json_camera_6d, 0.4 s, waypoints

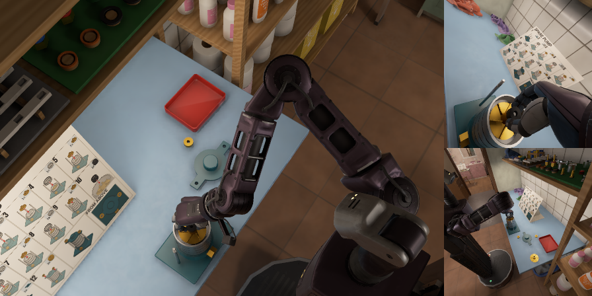R -72 182 1166, 1 41 91, -100 -3 2, 19, tips 15 22 104, 20 54 105, 5 53 105, -8 34 52, -18 33 47. Base. Camera 1305, 1 -41 -91
{"arm": {"position": [-0.072, 0.182, 1.166], "rotation": [-0.034, 0.913, -0.407, -0.999, -0.029, 0.019], "gripper": 0.019, "thumb": [0.015, 0.022, 0.104], "index": [0.020, 0.054, 0.105], "middle": [0.005, 0.053, 0.105], "ring": [-0.008, 0.034, 0.052], "little": [-0.018, 0.033, 0.047]}, "base": [0.000, 0.000, 0.000]}

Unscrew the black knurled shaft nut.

{"arm": {"position": [-0.072, 0.182, 1.166], "rotation": [0.669, 0.679, -0.302, -0.743, 0.610, -0.275], "gripper": 0.004, "thumb": [0.012, 0.035, 0.101], "index": [0.019, 0.047, 0.103], "middle": [0.005, 0.047, 0.102], "ring": [-0.008, 0.034, 0.050], "little": [-0.018, 0.034, 0.045]}, "base": [0.000, 0.000, 0.000]}
